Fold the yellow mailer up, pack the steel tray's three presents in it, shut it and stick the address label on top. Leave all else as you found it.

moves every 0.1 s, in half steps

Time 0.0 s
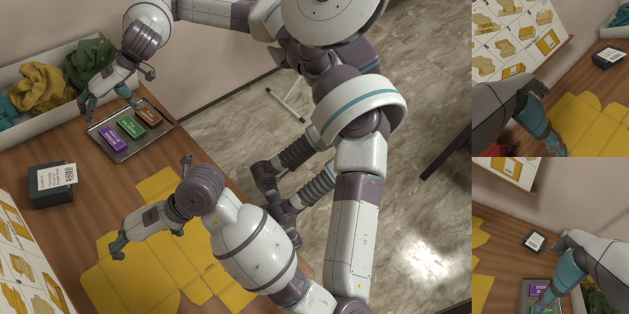C555 R431718439500600500406500465119t521486652i530630654m506630655e460701558 L471715338500600500594500534119t522514652i530370654m506370654e581717295

hold
R500494500e501508496 L500494500
R500482500e502516486 L500482500e495496505
R500466500e505512481 L500466500e491488510
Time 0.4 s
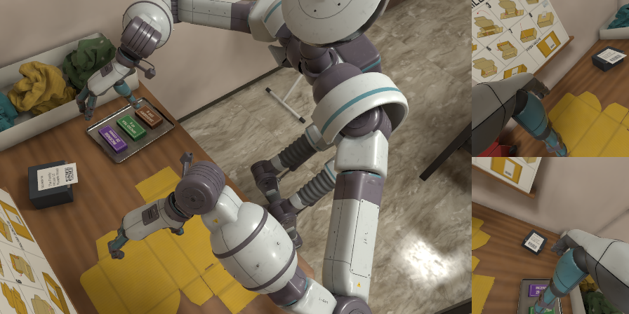C555 R431715439501600500406500465119t521486652i530630654m506630655e460703557 L471712338500600500594500534119t522514652i530370654m506370654e581717296

R500452500500500502500e507502479 L500452500e492476512
R500440500e506490477 L500440500498500502500e491464510
R502444500e506486477 L502442500e491462508
R502452500e507480483 L502450500e495462507
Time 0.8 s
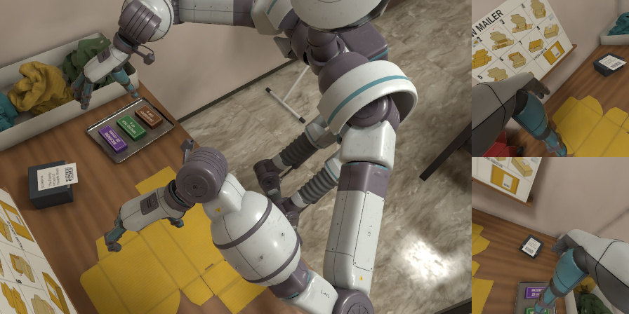C555 R431702439500600499406499465119t521486652i530630654m506630655e461701552 L471700338499600500594501534119t522514652i530370654m506370654e579710298

R500458500e508476488 L500458500e499462508
R498456500e511474490 L498458500e501460508
R500454500e512474488 L500454502e501458508
R502456500e514474488 L500456500e504458510
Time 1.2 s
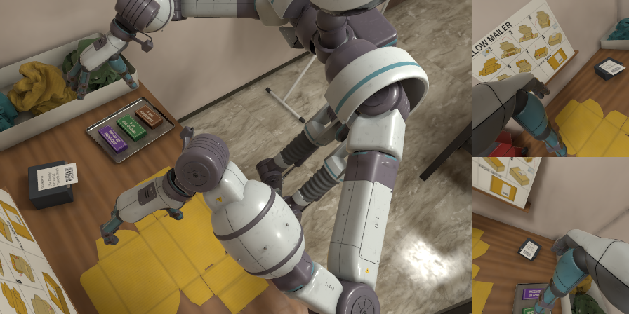C555 R431692439500600500406500465119t521486652i530630654m506630655e463696549 L471690338499600500594501534119t522514652i530370654m506370654e579701300

R502464500e518478489 L500462500e506462511
R500474498e523484490 L500474500e510466512
Re523498490 L500490500502500498500e510480512
R500506500502500498500e514514489 L500506500e506498509
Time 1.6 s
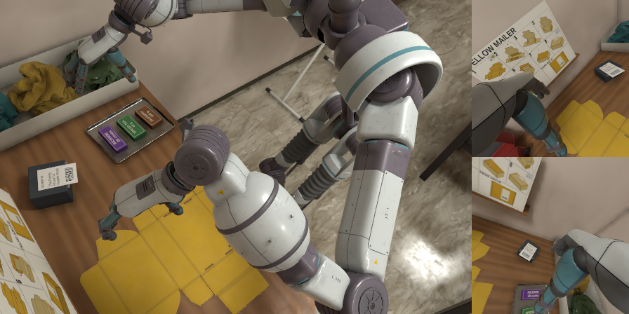C555 R431688439500600500406500465119t521486652i530630654m506630655e468692547 L471686338500600501594500534119t522514652i530370654m506370654e581694302

R500510500
R498502498500500500500
R498492500
hold
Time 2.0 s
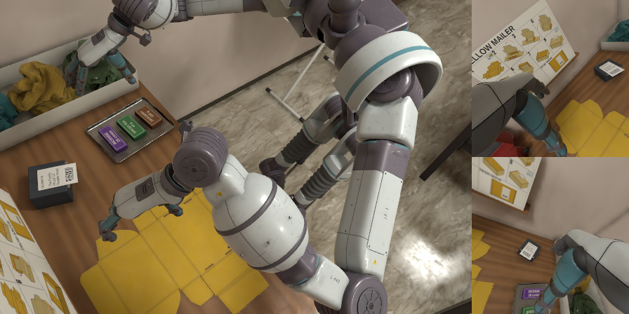C555 R431689439501600500406501465119t521486652i530630654m506630655e468694546 L471687338500600500594499534119t522514652i530370654m506370654e581695303

B498500501
B491499506
L500498500 B480497514
B468495523
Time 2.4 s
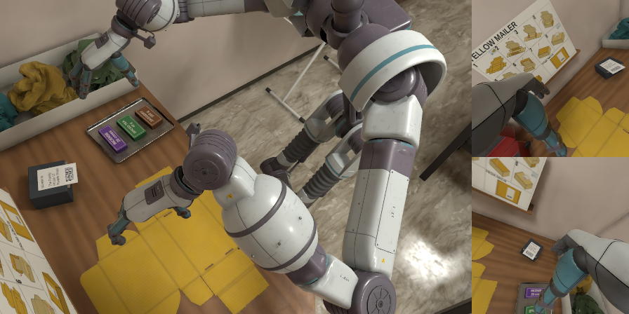C555 R435690436501600500407501463119t521486652i530630654m506630655e470694545 L478688337501600501593499537119t522514652i530370654m506370654e587695304

B457494530
B447492536
B441491541
B437490545
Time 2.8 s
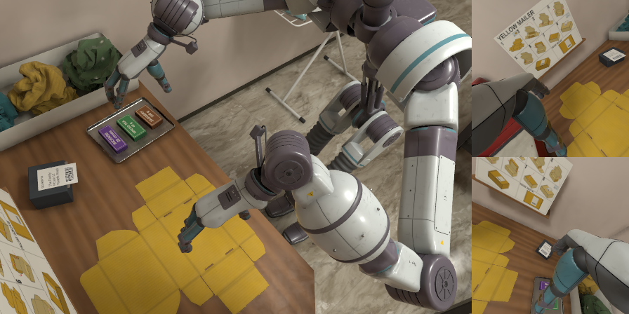C555 R461689430501600500412501453119t521486652i530630654m506630655e481694542 L515687336500600501588499547119t522514652i530370654m506370654e622695314

B435489546
B436489545
B439490544
B443491540
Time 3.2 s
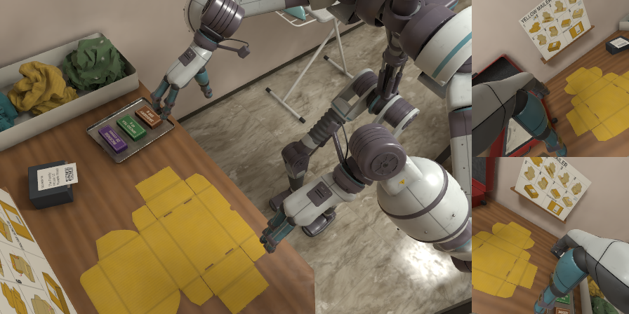C555 R487689426500600500418500443119t521486652i530630654m506630655e496694539 L552686339500600500582500557119t522514652i530370654m506370654e666695332

B450492535
B459494529
B470496522
B482498513
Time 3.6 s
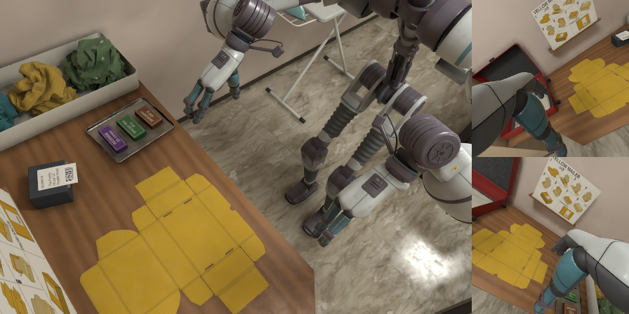C555 R509688425500600500424500435119t521486652i530630654m506630655e505694538 L581686345500600500577500564119t522514652i530370654m506370654e694695347

hold
hold
hold
hold
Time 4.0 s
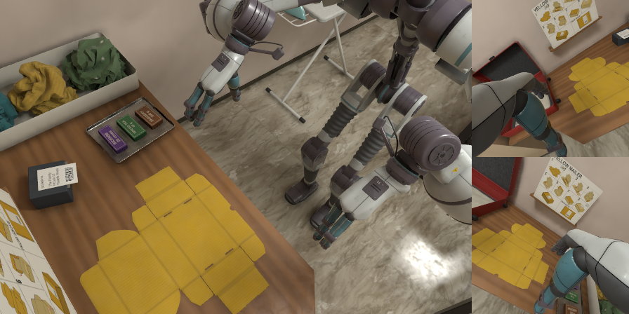C555 R508689424501600500424501435119t521486652i530630654m506630655e506694538 L580687344500600501576499565119t522514652i530370654m506370654e696695349

hold
hold
hold
hold
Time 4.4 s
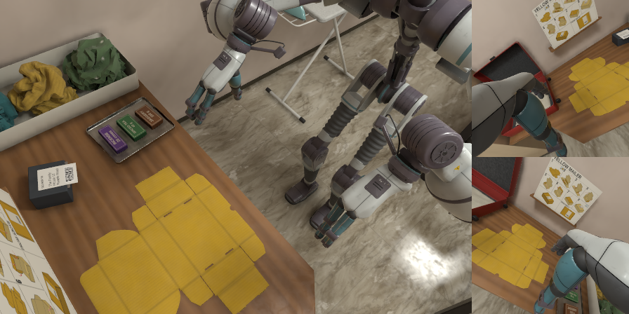C555 R509689424500600500424500435119t521486652i530630654m506630655e506694538 L581686344500600500576500565119t522514652i530370654m506370654e696695349

hold
hold
hold
Ri498500500m500490500
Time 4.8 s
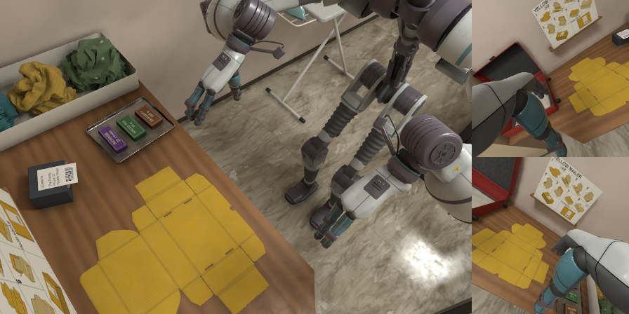C555 R509689424501600500424500435119t521486652i530630654m506630655e506694538 L581686344500600500576500565119t522514652i530370654m506370654e696695349

Ri496500500m500463493
Ri493500499m501436468
Ri494500499m502441450
Rm503467450
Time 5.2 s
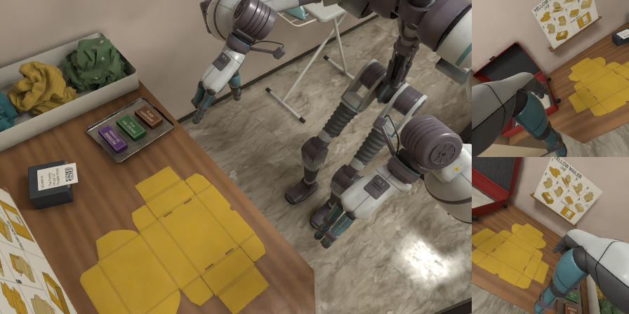C555 R508689424501600500424500435090t521486652i523629653m507565623e506694538 L581687344500600500576500565119t522514652i530370654m506370654e696695349

hold
hold
Rm500500497
R498504498500498502500t500501500i499491502 L496506499t500499500i500501500m500502500
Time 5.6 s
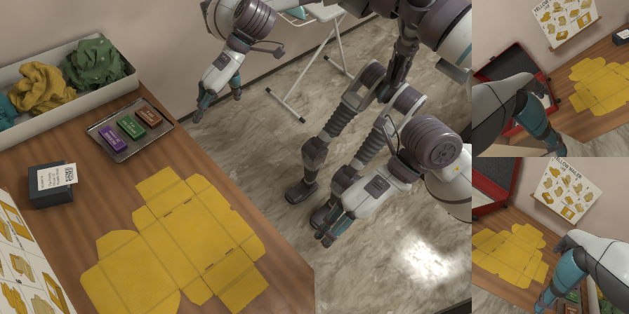C555 R508689424500600500424500435085t521486652i522629653m508555593e506694538 L581686344500600500576500565119t522514652i530370654m506370654e696695349

R482524487499486506500t500505501i499489502 L476532490504500501500t500495501i500505501m500505500
R465548475498472512500t500508501 L453562484511500502500t500492501i500507501m500508500
R456562469498464514500t500508501 L440578480513500504500t500492501i500507501m500505500
R454562467496464515500 L438580478511498506500t500494500i500505500m500505500
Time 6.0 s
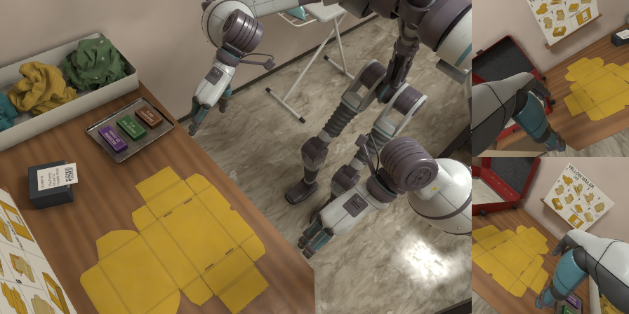C555 R503697420493600499437495423072t522494653i521619655m508555593e507697542 L573697342499600507576496564108t522506653i530378655m506377654e693701351

R454560469497464517500t500505501i501495501m501500499 L440578478511498506500t500499500i500499500m500501500
R457560471497464517500t500501500i501500500m501500500 L442578479511498506500t500493501i500503500m500503500
R456558469495464517500t500502500i500498500 L442576479511498506500t499499500i500501500
R454562469495464517500t500500499i500502500 L440578478509500505500t500497500i500501500m500501500
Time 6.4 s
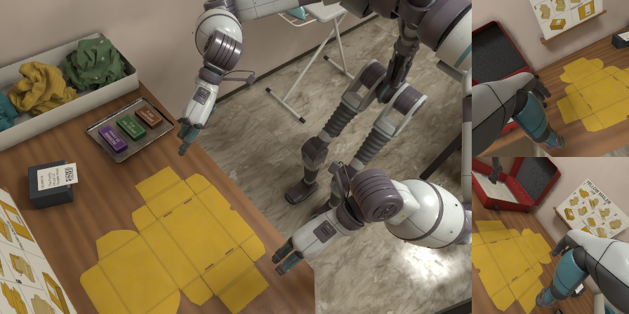C555 R492711412481598493463487408067t522498653i522616655m509555593e509700547 L559716337495598517576493565099t521501654i530381655m506380654e686709355

R455562471497462517500 L440580478509500505500t500492501i500504501m500503500
R455562471496462515500 L440580478511498506500t500502500i500501500m500501500
R455562471496464515500 L442578479511498506500m500501500
R456562469496464515500e500502502 L442576479511498506500
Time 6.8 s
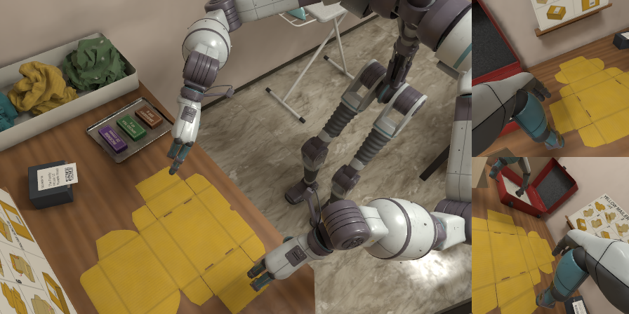C555 R482724405473595486491483402068t522498653i522618655m509555593e510702549 L546733333492596525576489564099t521501654i530382655m506382654e677715360

R454560469495464517500 L442578479511498506500
R453560471495464517500 L441580477509498507500
R455562471496464515500 L443580477509498505500
R454560469496464515500 L446582479507498505500
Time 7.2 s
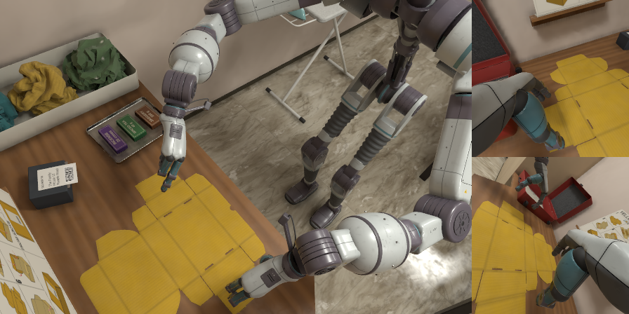C555 R472736398467591476519481404068t522498653i522618655m509555593e510702546 L533749329489594533576486564100t521502654i530382655m506382654e666720364

R454560469497464517500 L456586479505498503500e463512518
R455564471497464517500 L468586481e470510517
R452566469497464517500 L484554487
R454574469499466516500 L495520497498500502500
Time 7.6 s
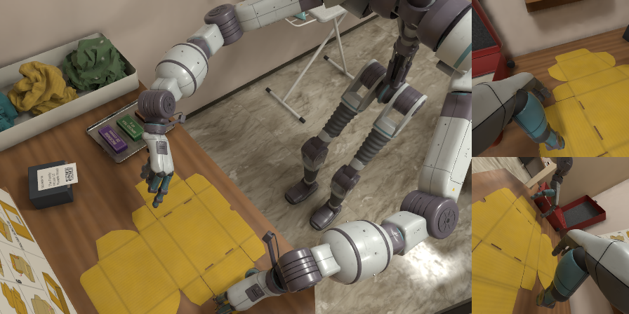C555 R462750391465586464546483413068t522498653i522618655m509555593e511704536 L527764326488593535575485564100t521502654i530382655m506382654e659722368

R459588472500476512500
R465590475499486508500
R481562485
hold
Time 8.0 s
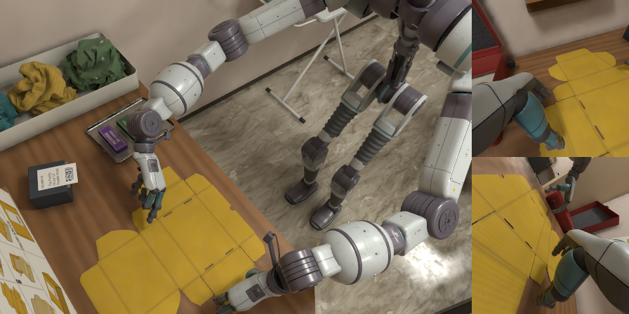C555 R456765386465585460555484418068t522498653i522618655m509555593e516710523 L528764326488593534576486564100t521502654i530382655m506382654e659722368

R500498502500500502500 L500496500
hold
hold
R500512502 L496520501
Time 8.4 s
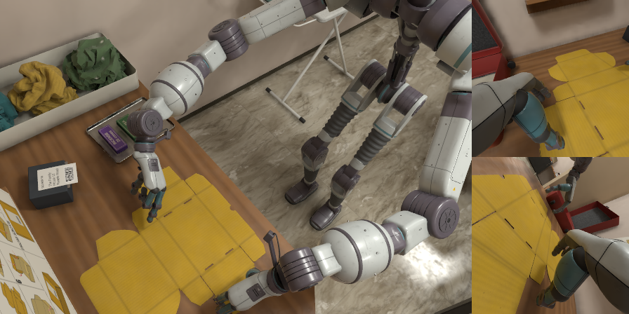C555 R456765387464584460555485418068t522498653i522618655m509555593e516710523 L528764326488593534576486564100t521502654i530382655m506382654e659722368

R503524506 L496534501
R505530507 L506534509
R508526509 L515518516
R514516512 L514508512
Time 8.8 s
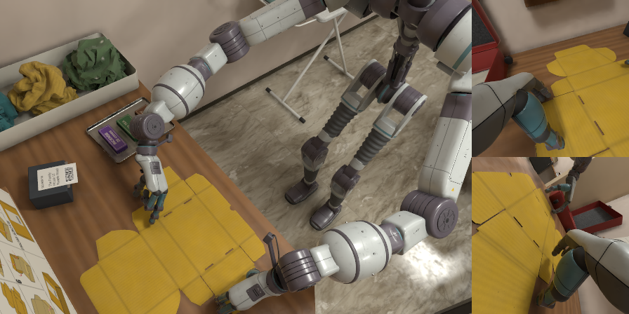C555 R457771389464585460555485418068t522498653i522618655m509555593e517712524 L529770328488593534576486564100t521502654i530382655m506382654e661725370

R521508517 L509502507
R524502520e496502537 L512500510
R528502524e497502543 L522502521
R536500531t500500501e498504551 L533500529
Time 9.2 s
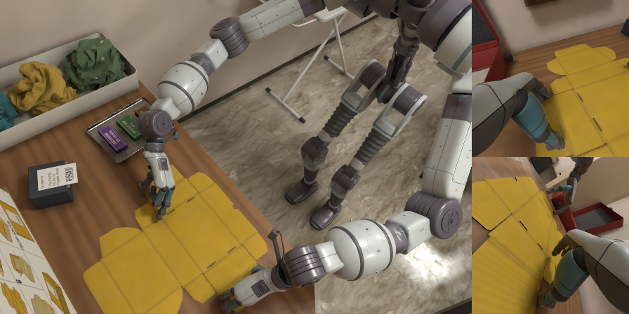C555 R463772393464585461555485418068t521498653i522618655m509555593e517713532 L533770331488593534576486564100t521502654i530382655m506381654e665726370

R544500535e502506559 L540498534
R547500541 L547500537
R550500544 L547500541
R552502544 L550500542
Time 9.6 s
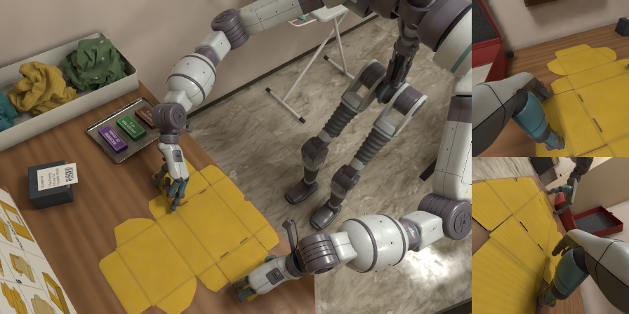C555 R473771402464584461555485418068t520498654i522618655m509555593e517714545 L543770339487593534575487564100t521502654i530382655m506381654e677730371

R554502544t502500500 L550500544
R554502544 L550502544
R552500544e506492560 L550502542
R548500543e505490556 L547502539
